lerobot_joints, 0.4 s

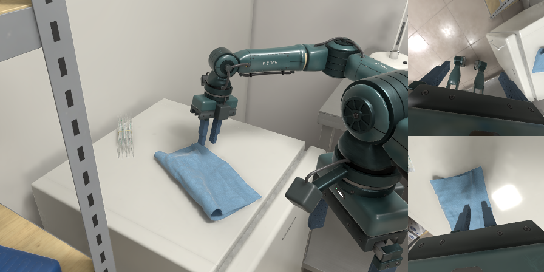R joints 100 84 -99 83 -86 80 -109, 442 -547 62, 19 6 -98, -93 -31 -20, 25. L joints 112 12 -83 86 -69 103 -103, 416 -5 233, 0 0 -100, 0 -100 0, 110. Torso joints 326. Camera 661 261 614, -21 -81 -54, -97 25 0
{"right_j1.pos": 100.3, "right_j2.pos": 84.0, "right_j3.pos": -98.9, "right_j4.pos": 83.4, "right_j5.pos": -85.7, "right_j6.pos": 80.4, "right_j7.pos": -109.3, "right_grip.pos": 23, "left_j1.pos": 111.7, "left_j2.pos": 12.1, "left_j3.pos": -82.6, "left_j4.pos": 85.7, "left_j5.pos": -69.1, "left_j6.pos": 102.8, "left_j7.pos": -102.6, "left_grip.pos": 100, "t1.pos": 325.8}

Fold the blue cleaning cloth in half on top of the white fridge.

{"right_j1.pos": 107.9, "right_j2.pos": 80.7, "right_j3.pos": -106.1, "right_j4.pos": 98.4, "right_j5.pos": -86.9, "right_j6.pos": 85.1, "right_j7.pos": -91.0, "right_grip.pos": 27, "left_j1.pos": 111.7, "left_j2.pos": 12.2, "left_j3.pos": -82.6, "left_j4.pos": 85.8, "left_j5.pos": -69.1, "left_j6.pos": 102.8, "left_j7.pos": -102.5, "left_grip.pos": 100, "t1.pos": 326.0}
